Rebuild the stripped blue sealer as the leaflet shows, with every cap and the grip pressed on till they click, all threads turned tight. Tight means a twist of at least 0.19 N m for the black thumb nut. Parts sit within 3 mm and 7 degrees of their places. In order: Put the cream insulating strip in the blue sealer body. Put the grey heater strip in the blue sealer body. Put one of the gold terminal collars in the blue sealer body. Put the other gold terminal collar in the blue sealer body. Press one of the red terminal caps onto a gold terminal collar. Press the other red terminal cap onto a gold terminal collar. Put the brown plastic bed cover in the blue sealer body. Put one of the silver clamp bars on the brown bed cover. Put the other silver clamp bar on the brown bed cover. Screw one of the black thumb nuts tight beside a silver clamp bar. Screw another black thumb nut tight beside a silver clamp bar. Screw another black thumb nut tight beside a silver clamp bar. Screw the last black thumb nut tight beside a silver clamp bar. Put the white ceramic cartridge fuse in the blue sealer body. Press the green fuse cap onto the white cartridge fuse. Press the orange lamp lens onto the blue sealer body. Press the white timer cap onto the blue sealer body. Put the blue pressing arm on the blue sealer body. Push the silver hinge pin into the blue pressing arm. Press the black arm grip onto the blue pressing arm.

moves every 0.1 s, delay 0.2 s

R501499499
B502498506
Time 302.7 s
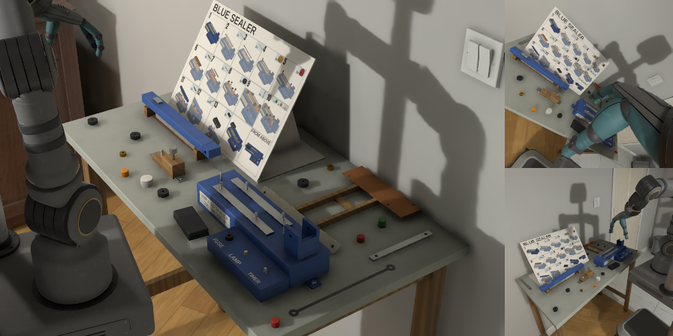C532 R414668614500600500593500536080t513490603i518589604m503590605e417634529

B508493520
B515486538
B520481551
R503500499 B522480555
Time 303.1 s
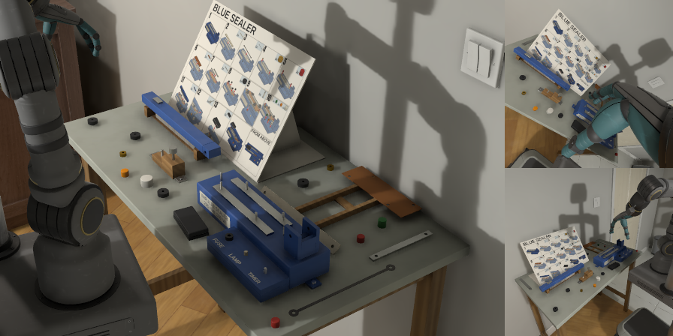C532 R412668613500600500591500542080t513490603i518589604m503590605e420634527

B520483550
B514487537
B507493519
hold
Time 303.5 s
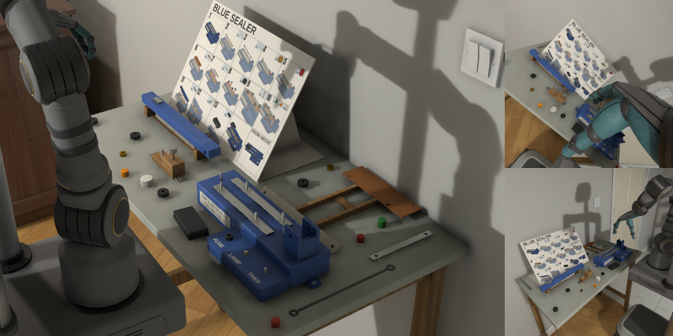C532 R411668608500600500584500554080t513490603i518589604m503590605e430634526

hold
hold
hold
hold
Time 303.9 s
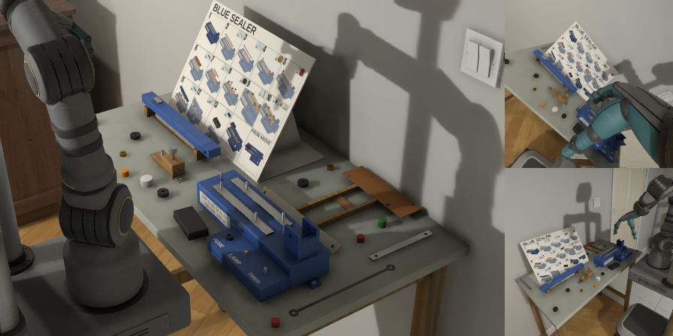C532 R410668608500600500584500555080t513490603i518589604m503590605e431634525

R505501502499500501500
R516506510495500503500
R536515523490499507500
R561525535485499511500
R587536542482498516500
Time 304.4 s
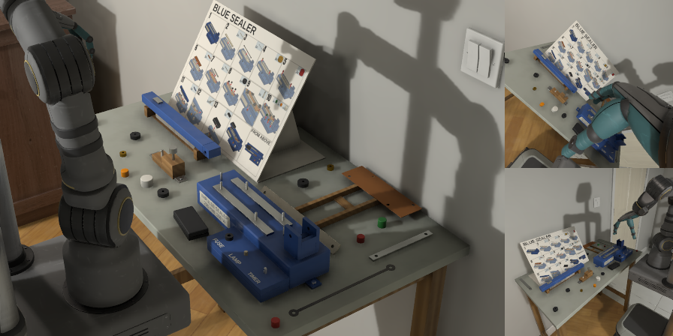C532 R411669609499600498583502555080t513490603i518589604m503590605e431634526

R614547541482498520500
R638557532486498522500
R657565514491499521500
R666570490496500518500e556520532
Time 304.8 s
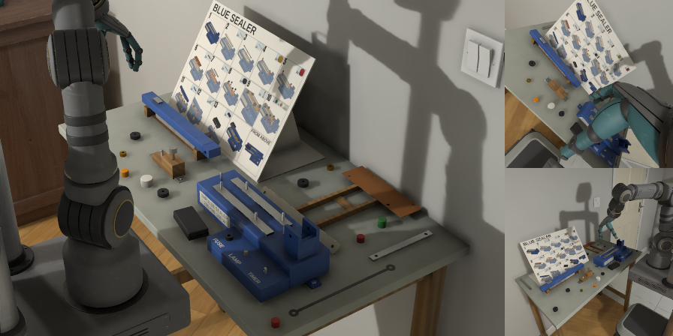C532 R436680622483596478580526554080t513490603i518589604m503590605e437635538

R664572466499501513500e557524523
R651569446501502508500e554525513
R629562435e549524505
R600550435e539520499
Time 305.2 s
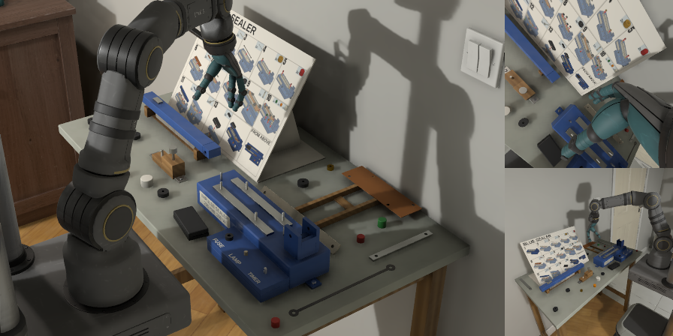C532 R489702623462587469571549551080t513490603i518589604m503590605e456641551

R568536448501501499500e527515497
R538521467
R517509485
hold
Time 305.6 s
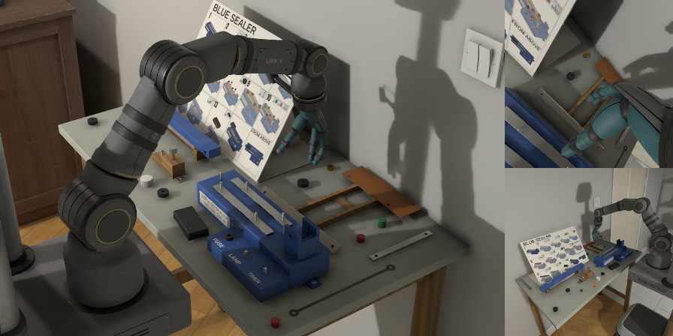C532 R526721603458586471570551550080t513490603i518589604m503590605e470649552

R501500499
hold
hold
R500502500
R500508500e500508501
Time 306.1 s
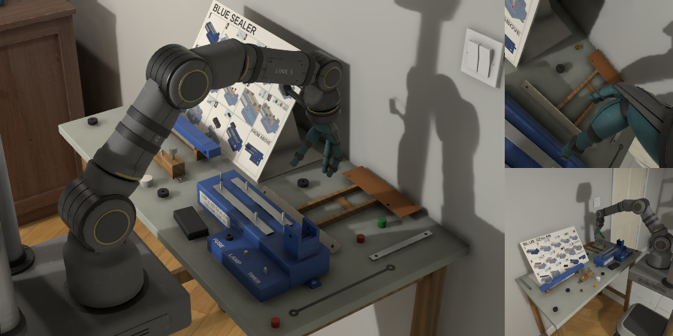C532 R531723599459587471571550550080t513490603i518589604m503590605e472650551

R500517500e500517501
R500525500e500524501
R500531499e501527501
R500531499e501527501
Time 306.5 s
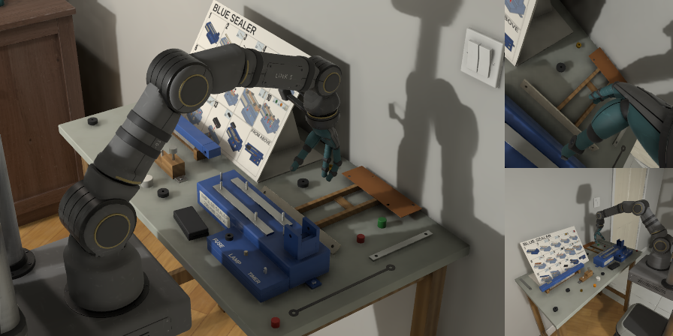C532 R531727599459587471571550550080t513490603i518589604m503590605e472652552

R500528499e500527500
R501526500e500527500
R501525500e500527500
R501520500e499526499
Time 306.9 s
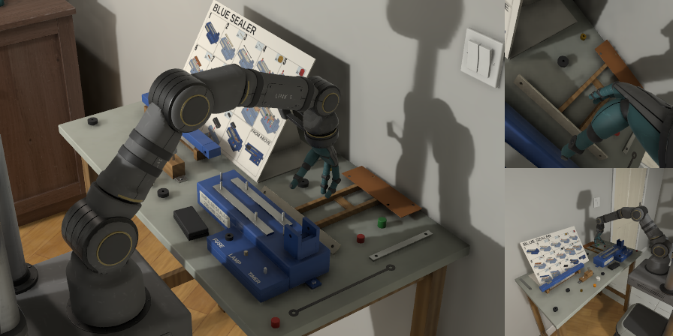C532 R530738599459587471571550550080t513490603i518589604m503590605e472663552

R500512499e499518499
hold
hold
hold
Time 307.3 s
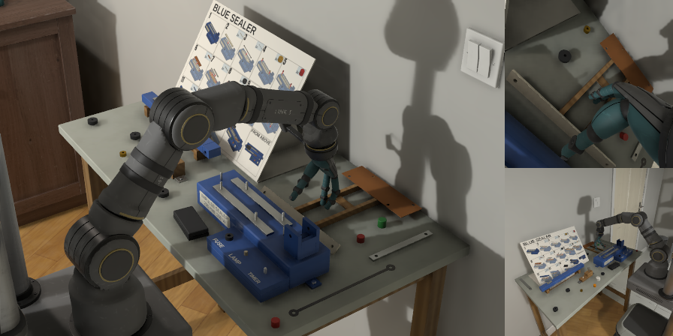C532 R531743599459587471571550550080t513490603i518589604m503590605e472670552

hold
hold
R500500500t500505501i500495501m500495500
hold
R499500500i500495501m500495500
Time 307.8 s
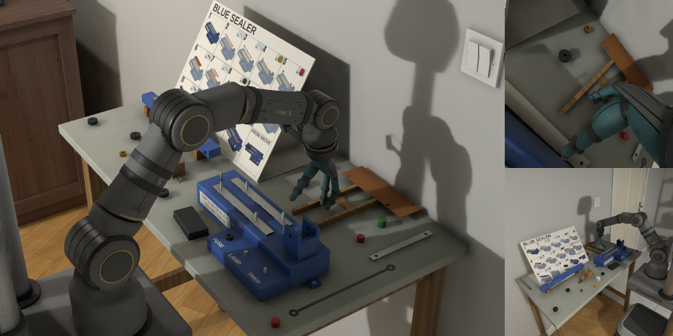C532 R531743599459587471571550550080t513490603i518589604m503589605e472670552

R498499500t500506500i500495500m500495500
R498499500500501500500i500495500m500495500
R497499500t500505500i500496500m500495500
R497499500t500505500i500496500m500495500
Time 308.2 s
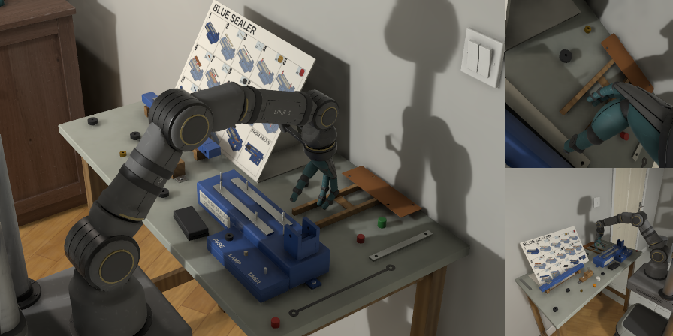C532 R530743599459587471571550550072t513497604i518581606m503583605e472670552

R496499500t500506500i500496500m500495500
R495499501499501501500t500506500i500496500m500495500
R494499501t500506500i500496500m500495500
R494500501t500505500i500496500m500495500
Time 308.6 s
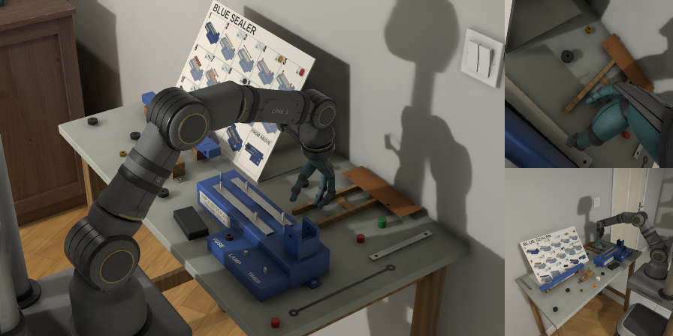C532 R529743599459587472571550549060t513503604i518576605m504576605e471669551

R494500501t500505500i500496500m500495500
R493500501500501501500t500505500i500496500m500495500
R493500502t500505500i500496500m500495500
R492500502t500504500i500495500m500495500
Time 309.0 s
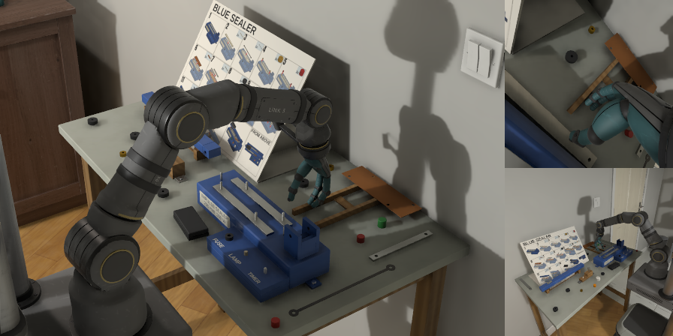C532 R527743599458586471571551548049t513509604i518571605m504570605e470669552

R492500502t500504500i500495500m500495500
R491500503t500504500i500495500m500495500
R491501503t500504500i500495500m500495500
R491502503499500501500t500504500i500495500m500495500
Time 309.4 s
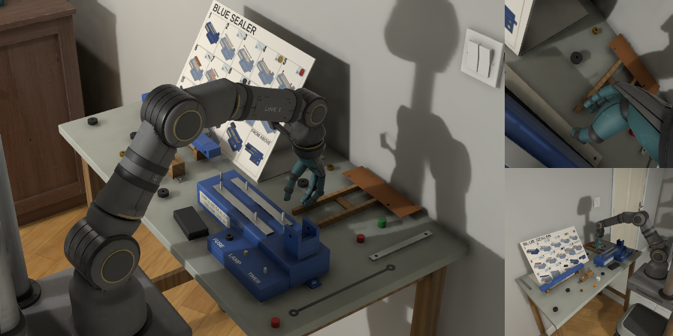C532 R523743600457586472571551548036t513515604i518565606m504564605e468668551

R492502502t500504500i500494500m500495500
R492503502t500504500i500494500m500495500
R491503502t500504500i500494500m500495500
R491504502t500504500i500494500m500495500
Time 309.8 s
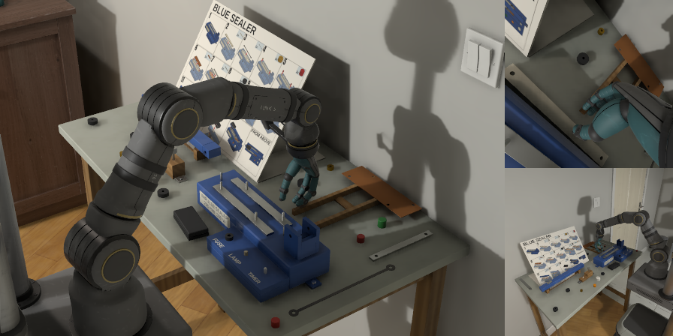C532 R521744601456585471571552547027t513519604i517559606m504558605e467667551

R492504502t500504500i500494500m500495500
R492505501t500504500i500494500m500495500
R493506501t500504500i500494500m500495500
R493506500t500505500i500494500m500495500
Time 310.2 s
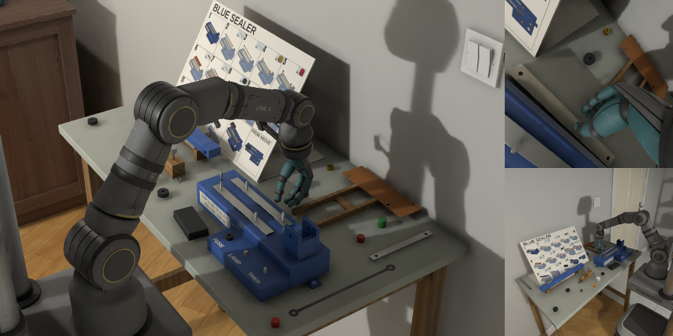C532 R518745602456585471571553547016t513523605i517552606m504552605e466666551

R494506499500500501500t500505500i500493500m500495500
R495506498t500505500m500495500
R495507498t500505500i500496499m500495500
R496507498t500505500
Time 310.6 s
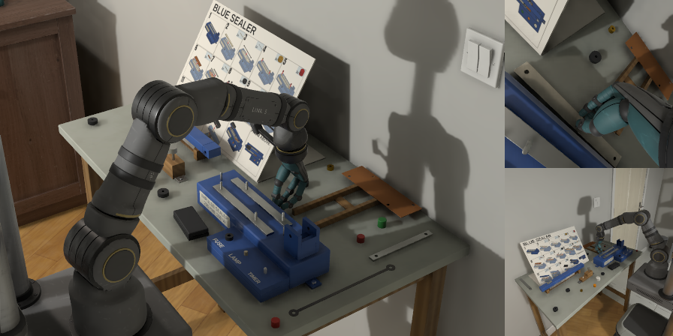C532 R515748602456585471571553547003t513529605i518544606m504545606e465666551

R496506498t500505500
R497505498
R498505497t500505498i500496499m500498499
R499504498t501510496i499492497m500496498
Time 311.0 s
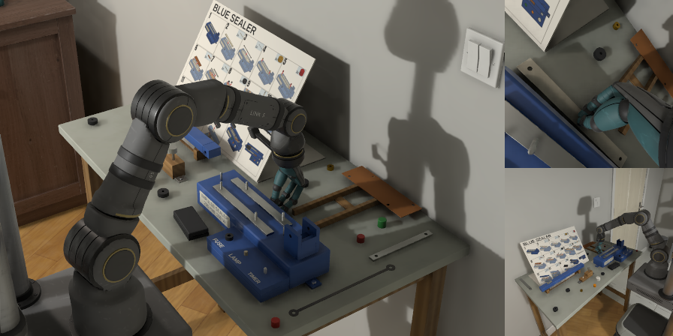C532 R513750601456585471570553547000t513533605i518543606m504542606e465666551

R499503498i499493497m500497498
Rt500503499i500497499m500499500
Rt501503499
hold
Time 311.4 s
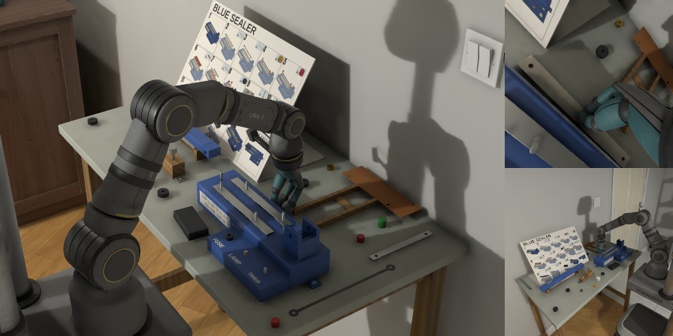C532 R513751601456585471571553547000t512535604i517541605m504540604e465665551

Ri500499500
hold
Rt500504498
R502501498
R506501494
R509500490
R512500487t501504499
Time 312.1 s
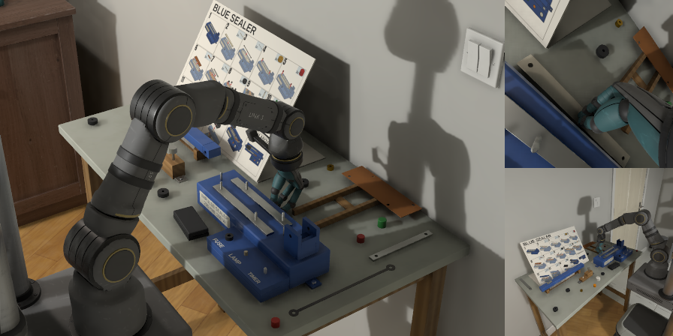C532 R513751601456585471570553547000t512533604i518540605m504540605e464665551

R514501486
R514501488
R513501490t500504499
R512500492
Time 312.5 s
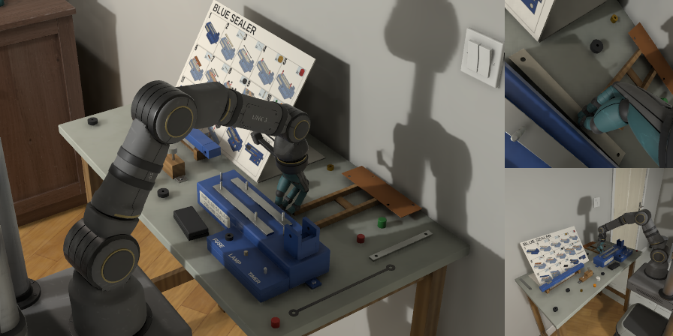C532 R516751597456585471571553547000t512533604i518541605m504538604e465665550

R512500494
R512500496
R511501497
R511500498
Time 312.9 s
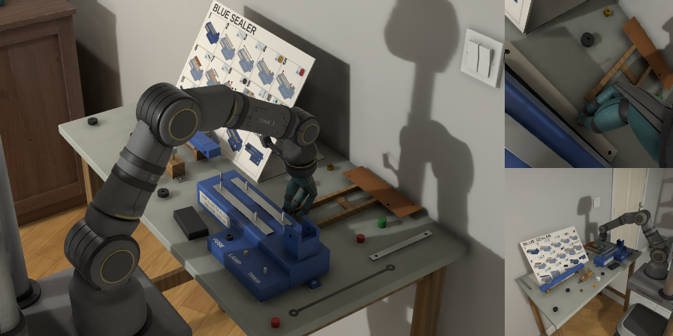C532 R520751595456585471570553547000t512533604i518540605m504540605e467666550

R509500499
hold
hold
hold
